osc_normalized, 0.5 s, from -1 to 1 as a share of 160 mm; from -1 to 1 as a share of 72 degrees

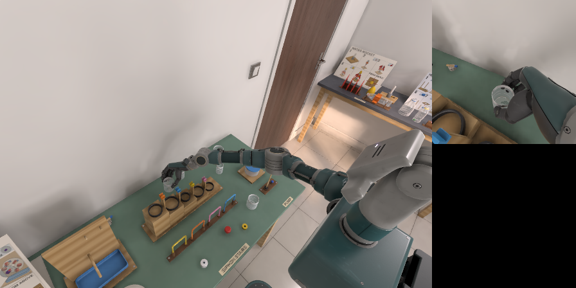R 709 62 104, -10 56 -82, 99 17 0, 41, tips 15 20 124, 21 75 125, 4 76 125, -12 70 122, -27 72 109. Base. Camera 138 408 1005, 47 -54 -69, -70 -71 8

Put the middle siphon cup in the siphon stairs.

[-0.172, 0.249, 0.667, -0.001, -0.004, -0.021, 0.46, 0.000, 0.000, 0.000, 0.000, 0.000, 0.000, 0.000, 0.000, 0.000, 0.000, 0.000, 0.000, 0.000, 0.000, 0.000, 0.000, 0.000, 0.000]
